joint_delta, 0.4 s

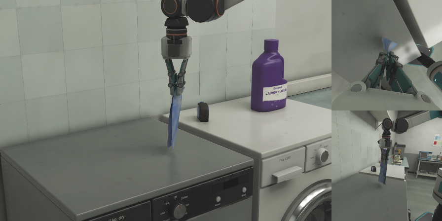R joints 23 39 116 0 90 72, 689 -271 207, 0 1 -100, -100 8 0, 6. Torso joints 147. Camera 479 1189 552, 16 -95 -27, -99 -16 -1

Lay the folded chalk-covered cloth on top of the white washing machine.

R573487514497500252494
